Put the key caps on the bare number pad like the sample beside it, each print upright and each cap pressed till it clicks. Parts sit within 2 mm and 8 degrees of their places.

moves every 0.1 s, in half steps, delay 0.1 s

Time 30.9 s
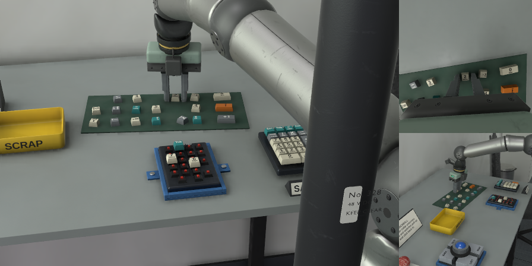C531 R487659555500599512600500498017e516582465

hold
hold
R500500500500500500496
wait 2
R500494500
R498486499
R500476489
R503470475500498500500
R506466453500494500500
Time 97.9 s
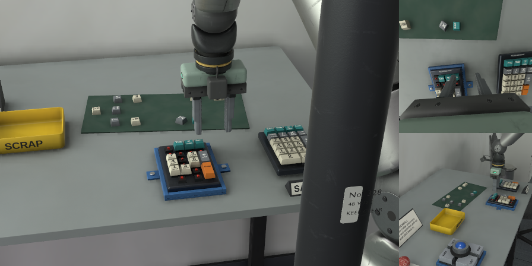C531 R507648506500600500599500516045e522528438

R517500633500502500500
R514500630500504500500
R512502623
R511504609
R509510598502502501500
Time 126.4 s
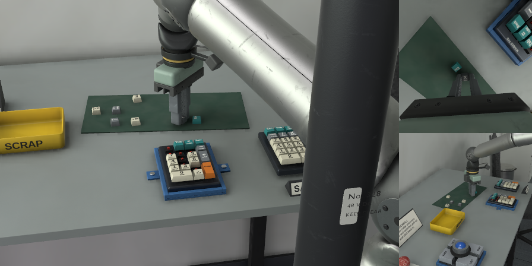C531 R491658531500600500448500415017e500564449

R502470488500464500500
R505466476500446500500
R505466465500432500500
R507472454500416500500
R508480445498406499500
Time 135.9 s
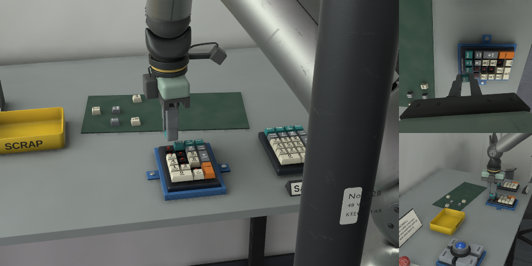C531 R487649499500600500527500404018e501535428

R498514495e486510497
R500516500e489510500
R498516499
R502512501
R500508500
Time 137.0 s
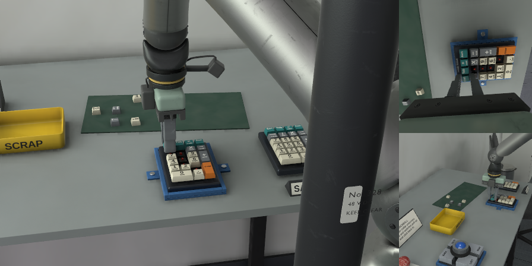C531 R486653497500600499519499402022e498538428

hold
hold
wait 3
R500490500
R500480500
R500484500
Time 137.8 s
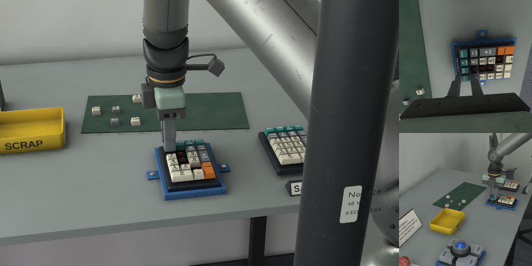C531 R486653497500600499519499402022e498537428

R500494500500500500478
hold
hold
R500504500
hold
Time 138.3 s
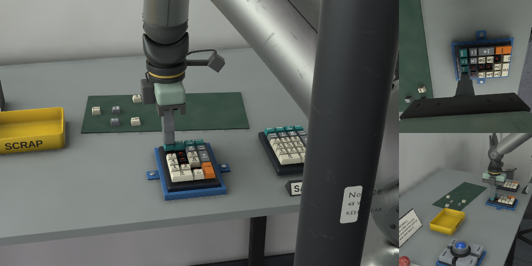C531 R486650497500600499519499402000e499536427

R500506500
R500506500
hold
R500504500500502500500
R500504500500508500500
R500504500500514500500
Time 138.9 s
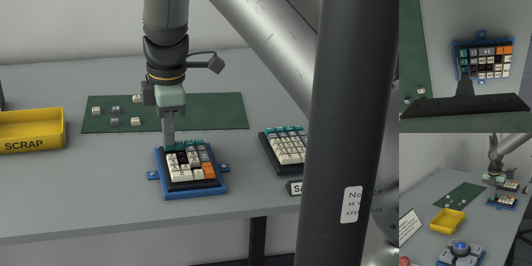C531 R486651497500600499518499402000e499537427

R500504500500510500500
R500506500500504500500
R500508500
R500512500
R500516500
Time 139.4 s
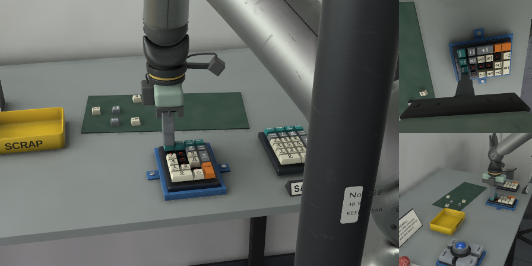C531 R486651497500600500512500401000e498537427

R500518500
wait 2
R500514500
R499510502
R495500507
R490492515500500504526
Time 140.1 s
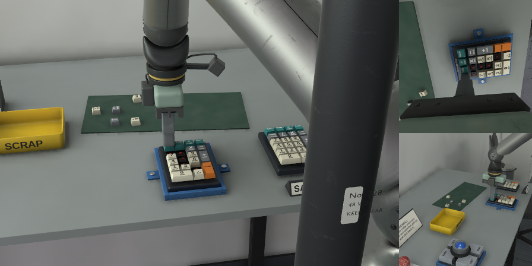C531 R486651497500600499512499401000e498537427

R475484536500500511500
R464480555499498514500
R451486571497498518500
R443492585498498523500
R437498596497498525500
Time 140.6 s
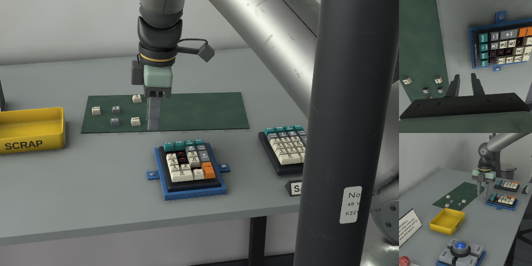C531 R477648511488599498513499401026e501541435

R434500599496498526500
R436502593498500527500
R442502587499500525500
R451514571499498519500
R464526555499500514500
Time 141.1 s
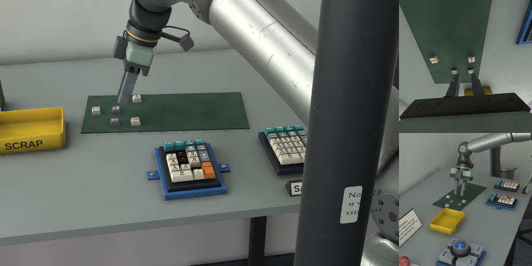C531 R460648536466594495514500401026e508565455

R478528530500500511500
R490524513
hold
R499506502
hold
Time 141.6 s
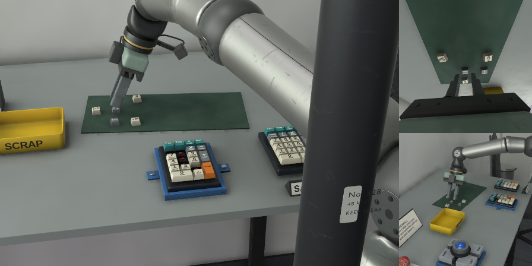C531 R456653542461592494515500401026e512583463

hold
R500512500
R500524500
R500526500
R500516500
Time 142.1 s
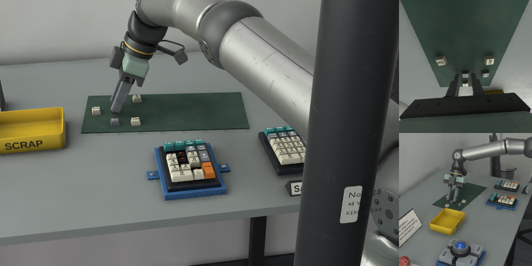C531 R456656542461592495515500401026e512584463

hold
R500502500
R500500500500500500488
hold
hold
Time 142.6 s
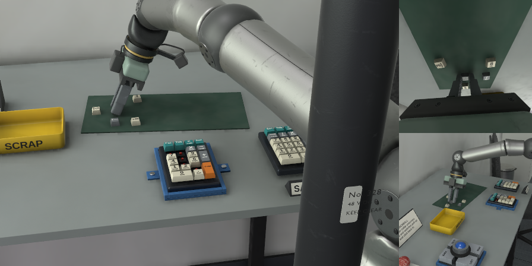C531 R456658542461592495515500401017e512586463

hold
R500500500500500500496
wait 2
R500494500
R501486498502494501500
R506474490504482500500
R512464479508470497500
R524462460509456493500
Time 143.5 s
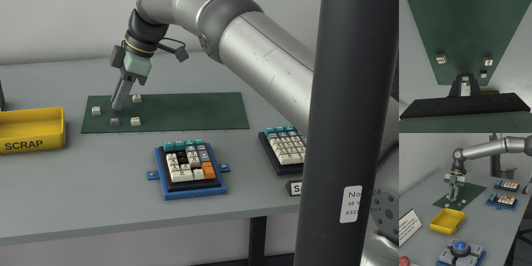C531 R457654540462592493524503403017e512582462

R536466441508440490500
R547474424507428488500e482420463
R554484411505420487500
R559494403500414489500
R564498401495412492500
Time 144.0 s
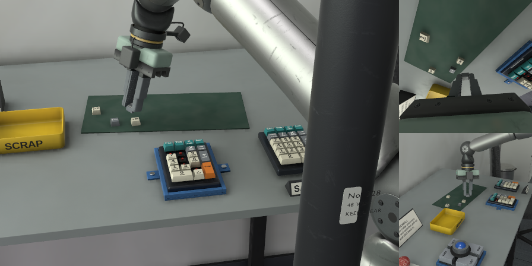C531 R468647521478596481577505437017e508560454

R562500402491416495500
R558500407489422496500
R550502421486434499500
R541504434486446499500
R531506454489462500500
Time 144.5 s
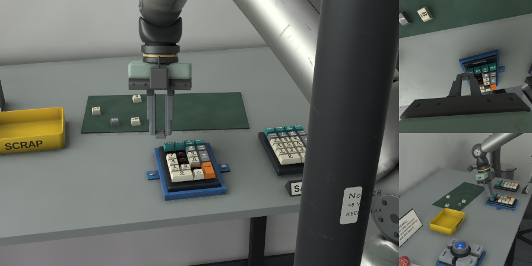C531 R484647497501593464600500503017e509545446

R518508470492478499500
R509510488496490500500
R501514496
R502516501500500500500
R500516500
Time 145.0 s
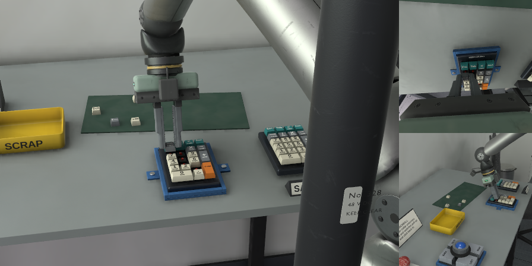C531 R487650491506592461598501518017e510544445

R500512500
R500508500
hold
hold
hold
R500500500500500500510
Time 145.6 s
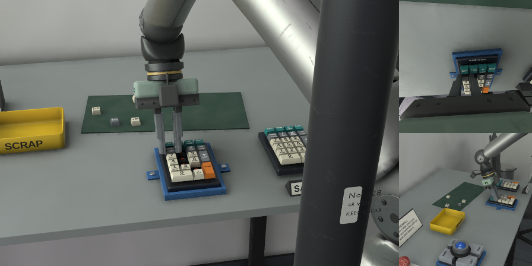C531 R487653491506592461598501518017e509546446

R500500500500500500505
hold
hold
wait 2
R500488500
R500478500
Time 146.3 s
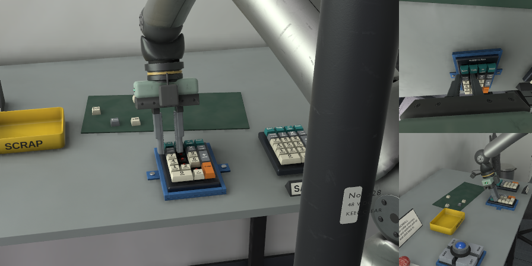C531 R487652491506592461598501518022e509546446

R501482496
R504494491500500500478
hold
R499502497
R498504499
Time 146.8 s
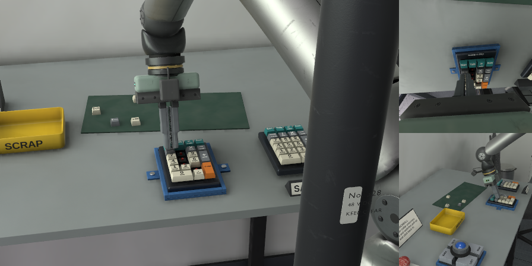C531 R488649490506592461598501518000e510543444

R500504500
R500508500
R500512500
R500512500e491508501
R501518498
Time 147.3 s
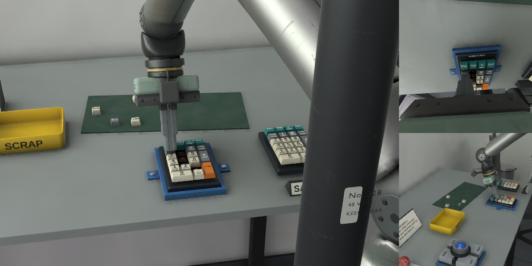C531 R487650490506592461598501518000e510544445

hold
hold
R500512500
R500506500
R495498507503500499500
R491488518506498500526
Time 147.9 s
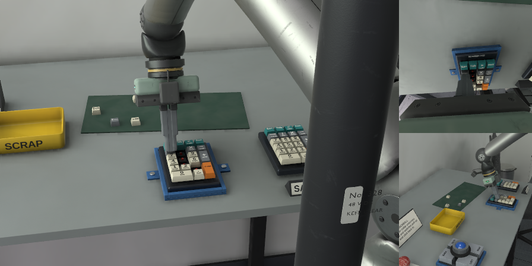C531 R488651490506592460598501518000e509544444

R480482541512498502500
R468482565519498505500
R457490584526498506500
R451496597528498505500
R449500603530498505500
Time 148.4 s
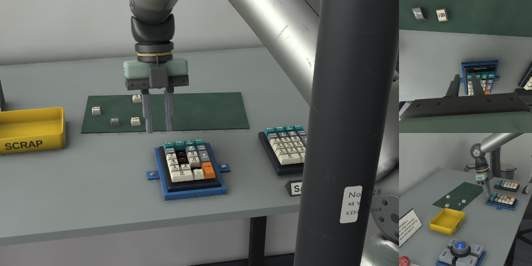C531 R481647504504596474598501520026e508547445

R453504600530498505500
R459514583526498506500
R466528564519500505500
R480534540512500502500
R491534518
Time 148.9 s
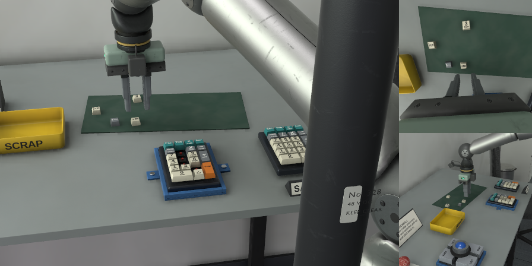C531 R470649526501600496598500521026e505561452

R498522506504500501500
hold
hold
hold
R500512500
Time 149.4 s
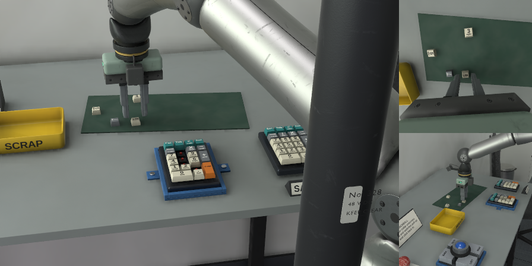C531 R468655530500600500598500521026e504565453

R500524500
R499524502
R500516500
hold
R500502500
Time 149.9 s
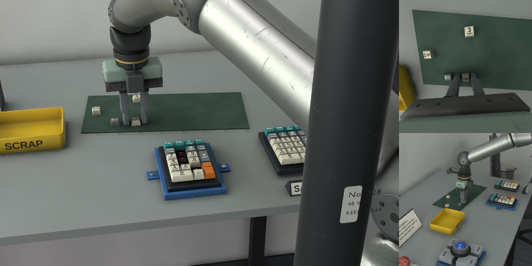C531 R468659530500600500598500521026e504567453

hold
R500500500500500500488
hold
hold
hold
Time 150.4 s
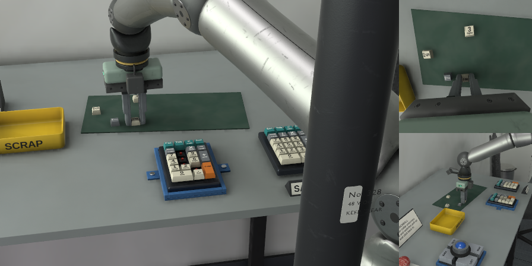C531 R468659530500600500598500521018e504567453

hold
R500500500500500500495
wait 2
R500492500500498500500
R501480498500492500500
R506468490500478500500
R516462476498460499500
R527460457498442499500e513424471
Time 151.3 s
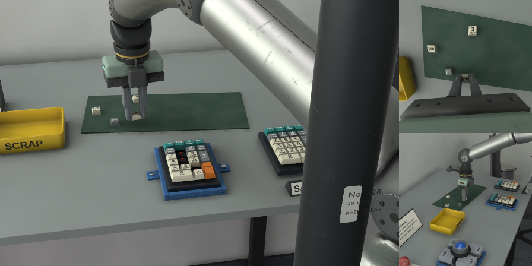C531 R469654528500600500594500533018e504564452

R537466437500428500500
R548480420500416500500
R555492410500408500500
R556498406500408500500
R554498405500410500500
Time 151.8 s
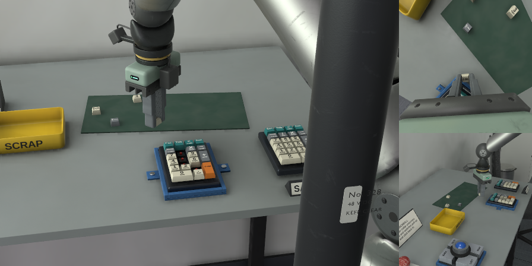C531 R479648511499600500553500585018e513539443

R550502414498420499500
R544504427498434499500
R531506448500454500500
R519506469500472500500
R510510487498488499500
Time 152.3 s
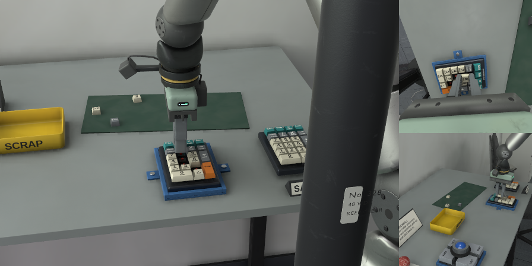C531 R492649489499600500485500599018e525525436

R503514497
R500516500500500500500
R500514500
R500510500
R500508500
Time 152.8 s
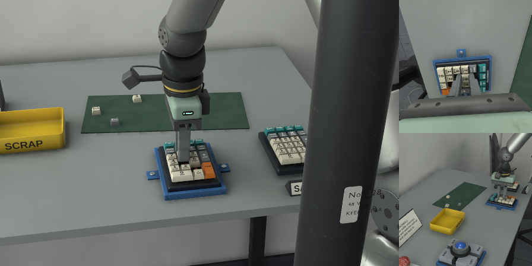C531 R493652488499600500482500598018e525526437

hold
R500502500
hold
hold
R500500500500500500510
R500500500500500500504
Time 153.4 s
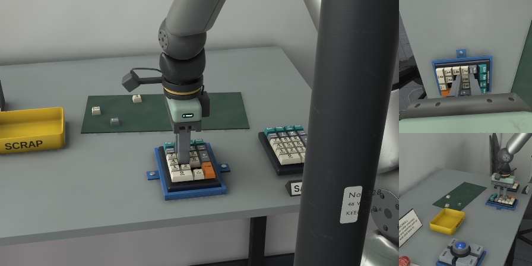C531 R493653488499600500482500598018e525526438

hold
hold
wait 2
R500490500
R500480500
R498484499
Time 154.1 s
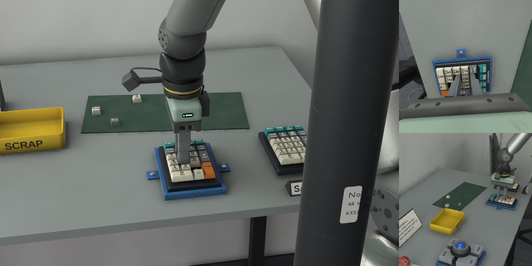C531 R493652488499600500482500598022e525526437

R496494500500500500478
hold
R500502500
hold
R500504500
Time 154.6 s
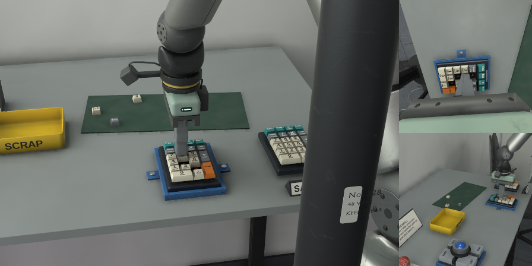C531 R492650488499600500482500598000e526525437

R500508500
R500510500
R500512500
R500518500
R500518500
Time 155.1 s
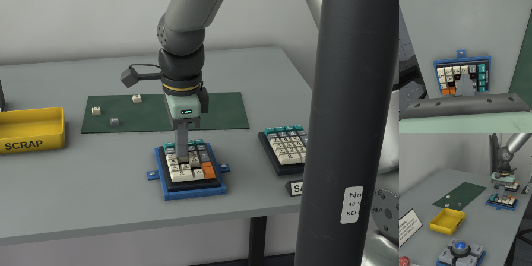C531 R492651488499600500482500598000e525525437

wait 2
R500514500
R500510500500504500500
R496502505500516500500
R488492515498530499526
R472484532500546500500
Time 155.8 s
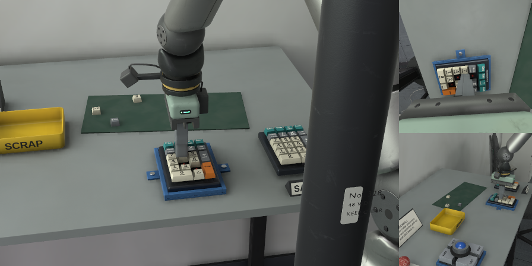C531 R492651488499600500488500599000e525526437

R460482549500560500500e459522501
R444488566500572500500
R431494578500580500500
R425498587500584500500
R424500591500586500500
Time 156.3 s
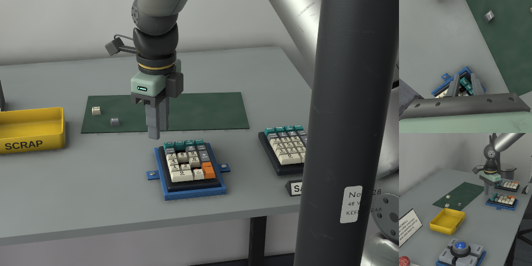C531 R479648503499600500546501589026e513535439

R427500588500582500500
R432504581500574500500
R445516564502562501500
R460528549502548501500
R478530530502532501500
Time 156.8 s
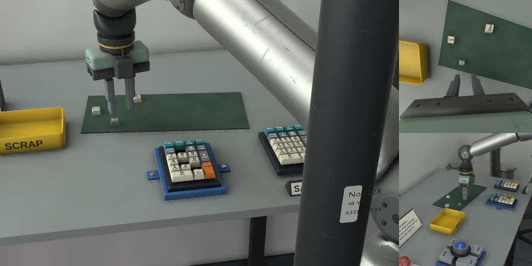C531 R461649525500600499593500536026e501563449

R490526515502518501500
R496512505
hold
R500500500
hold
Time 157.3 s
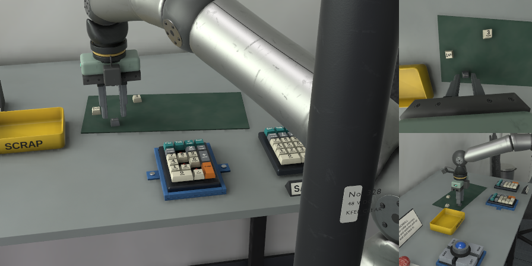C531 R457655529500600500598500520026e500573453

R500502500
R500512500
R499524502
R499524502
R502516501
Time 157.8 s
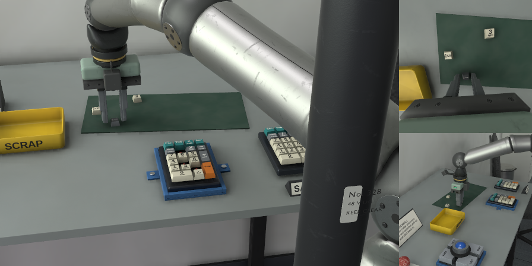C531 R457658529500600500598500521026e500575453

hold
hold
R500500500500500500488
hold
hold
